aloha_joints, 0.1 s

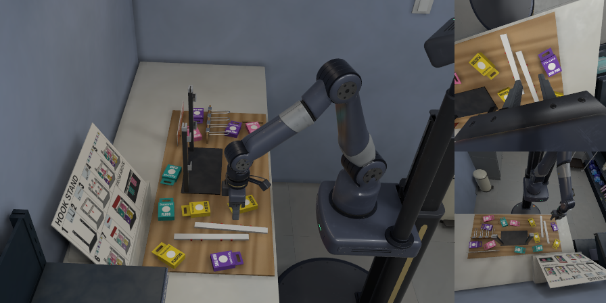R joints -18 30 92 0 58 17, 463 135 174, 0 0 -100, -3 100 0, 36. Torso joints 554. Base. Camera 498 1147 1277, 0 -76 -65, -100 -2 3
[-0.320, 0.518, 1.609, 0.004, 1.014, 0.293, 0.33, 0.554, 0.000, 0.000, 0.000]

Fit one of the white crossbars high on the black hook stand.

[-0.271, 0.668, 1.534, 0.000, 0.931, 0.245, 0.33, 0.554, 0.000, 0.000, 0.000]
